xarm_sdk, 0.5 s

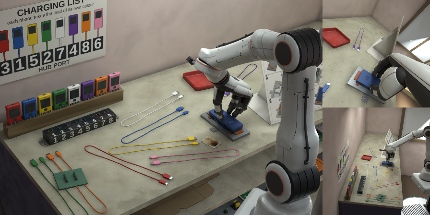R 405 -347 53, -1 -1 -100, -40 -92 1, 31, tips 21 43 175, 33 92 177, 8 97 177, -14 61 80, -31 60 72. Camera -144 1156 1139, 39 -72 -57, -85 -52 8
arm.set_servo_cartesian([405.3, -347.2, 52.9, 179.5, 0.2, -23.5])
arm.set_gripper_position(191)
arm.move_thumb(21.2, 42.5, 175.1)
arm.move_index(33.2, 92.2, 177.2)
arm.move_middle(8.4, 96.9, 177.3)
arm.move_ring(-14.1, 61.2, 79.6)
arm.move_little(-31.1, 59.6, 72.1)

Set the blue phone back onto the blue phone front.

arm.set_servo_cartesian([404.3, -346.3, 51.5, 179.6, 0.2, -23.4])
arm.set_gripper_position(98)
arm.move_thumb(22.9, 52.5, 172.7)
arm.move_index(32.9, 88.7, 176.4)
arm.move_middle(8.1, 89.7, 174.9)
arm.move_ring(-14.3, 61.3, 79.5)
arm.move_little(-30.4, 59.7, 72.0)
